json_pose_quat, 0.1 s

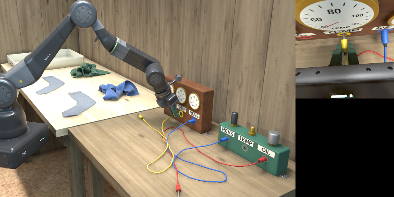R 690 316 913, 33 36 -87, 73 -69 -1, 12. Base. Camera 923 -1043 1474, -24 91 -34, 97 26 0
{"arm": {"position": [0.690, 0.316, 0.913], "rotation": [0.104, -0.889, -0.382, -0.231], "gripper": 0.012}, "base": [0.000, 0.000, 0.000]}

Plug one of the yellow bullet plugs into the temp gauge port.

{"arm": {"position": [0.702, 0.327, 0.914], "rotation": [0.104, -0.888, -0.381, -0.236], "gripper": 0.000}}
